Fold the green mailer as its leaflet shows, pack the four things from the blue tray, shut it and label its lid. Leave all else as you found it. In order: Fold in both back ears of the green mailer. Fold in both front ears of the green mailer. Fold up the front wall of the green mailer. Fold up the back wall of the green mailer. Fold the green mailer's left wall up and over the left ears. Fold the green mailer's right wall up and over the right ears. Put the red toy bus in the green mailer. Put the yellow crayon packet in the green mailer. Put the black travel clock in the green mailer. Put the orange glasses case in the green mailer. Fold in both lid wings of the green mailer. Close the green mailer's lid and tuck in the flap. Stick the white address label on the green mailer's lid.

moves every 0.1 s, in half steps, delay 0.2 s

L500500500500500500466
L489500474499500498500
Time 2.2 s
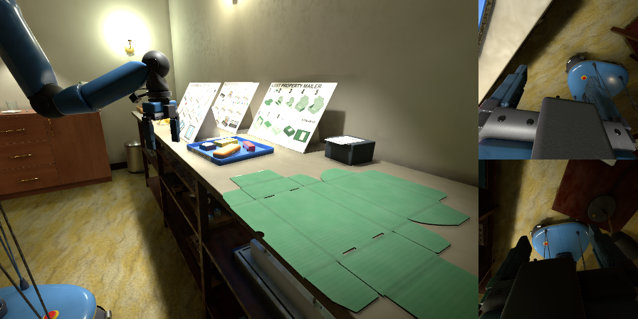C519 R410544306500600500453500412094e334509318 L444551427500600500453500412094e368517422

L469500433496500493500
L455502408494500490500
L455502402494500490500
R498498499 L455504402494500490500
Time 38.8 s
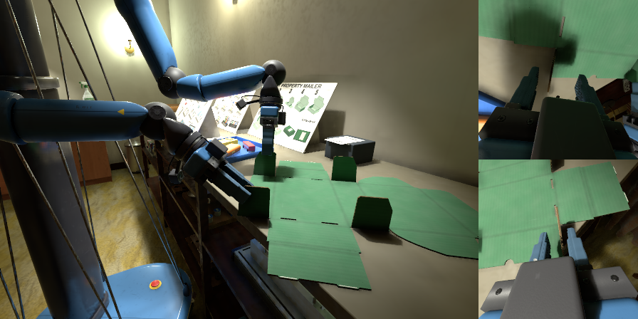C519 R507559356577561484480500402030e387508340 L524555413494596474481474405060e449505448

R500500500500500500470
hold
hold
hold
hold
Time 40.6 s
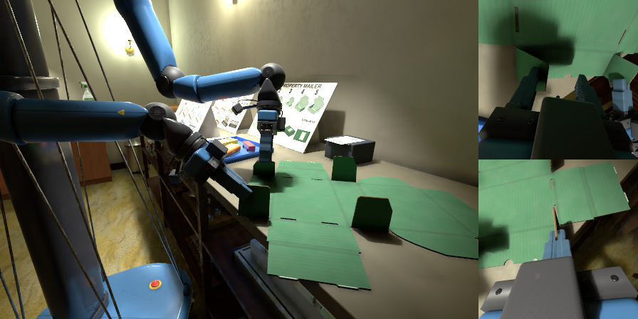C519 R507559356577562484480500402002e387508340 L520559396493594468481467407060e449504443

L499536502509500498500
L501520504504500499500
L499504504502500499500
L500468506507500498500
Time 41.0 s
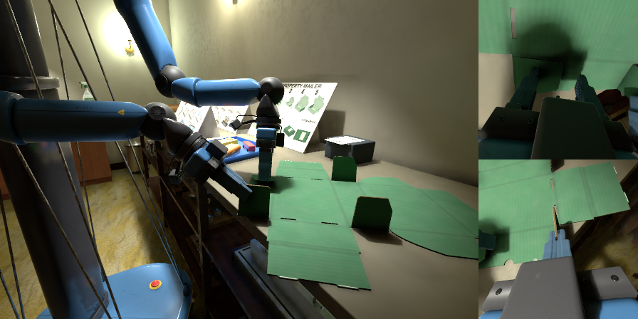C519 R507559356577561484480500402002e387508340 L520567396495596474481474405059e450504442

L501434513513500497500
L503422519520504495500
L504430522523512492500
L501454513522526488500
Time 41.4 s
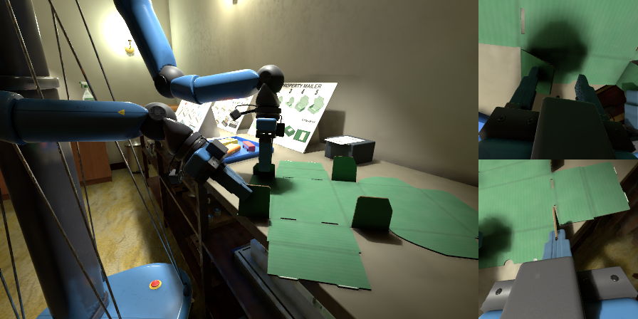C519 R507559356577562484480500402002e387508340 L520558398497598481480481404060e449504441

L496478499519538483500
L495490495516544482500
L494492492513546483500
L494494492513544483500
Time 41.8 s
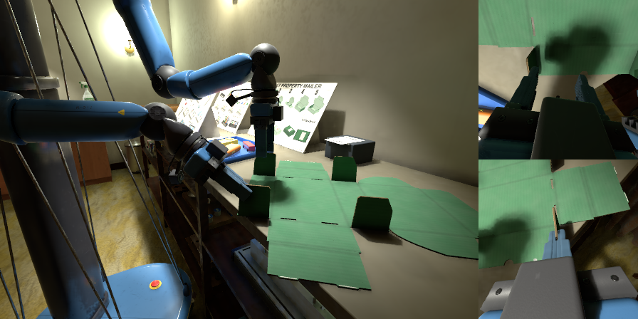C519 R507559356577561484480500402002e387508340 L520550400506600496458499409060e448504439

L494494492515544483500
L494494492516546482500
L496494493514546481500
L494496492513544483500
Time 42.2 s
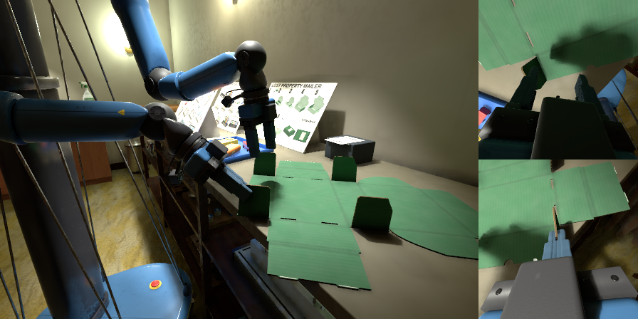C519 R507559356577561484480500402002e387508340 L519548398521598503428518433060e441507439

L494494492513540485500
L497496495507526490500
hold
hold
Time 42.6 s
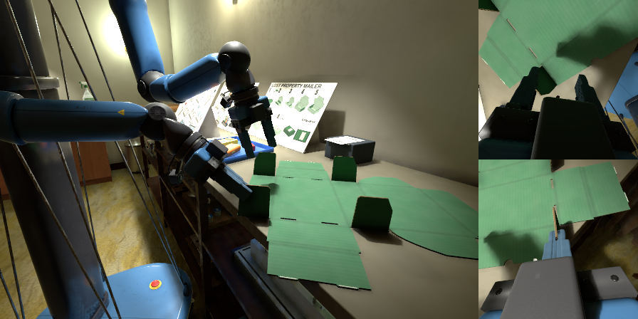C519 R507559356577561484480500402002e387508340 L518547396532595504415530457060e437508440

hold
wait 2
L500502500
hold
hold
